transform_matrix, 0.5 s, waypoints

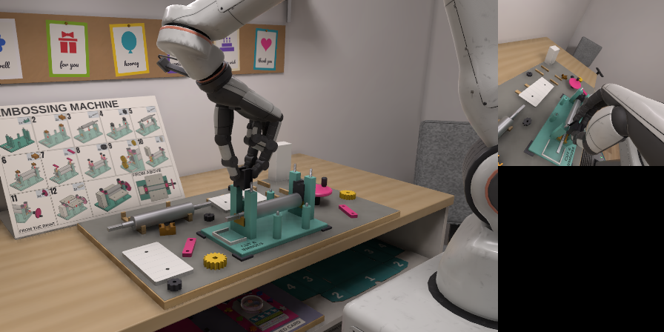R 517 96 169, 1 -1 -100, -2 -100 1, 18, tips 21 47 177, 34 85 178, 10 86 177, -15 61 79, -31 60 72. Base. Camera -160 634 415, 75 -61 -27, -63 -78 2
matrix: 1.000 -0.024 0.007 0.517 -0.024 -1.000 -0.013 0.096 0.008 0.013 -1.000 0.169; gripper: 0.018; thumb: 0.021 0.047 0.177; index: 0.034 0.085 0.178; middle: 0.010 0.086 0.177; ring: -0.015 0.061 0.079; little: -0.031 0.060 0.072
base: 0.000 0.000 0.000

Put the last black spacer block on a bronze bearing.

matrix: 1.000 -0.024 0.008 0.517 -0.024 -1.000 -0.013 0.096 0.008 0.013 -1.000 0.162; gripper: 0.004; thumb: 0.024 0.065 0.171; index: 0.033 0.075 0.175; middle: 0.009 0.077 0.174
base: 0.000 0.000 0.001
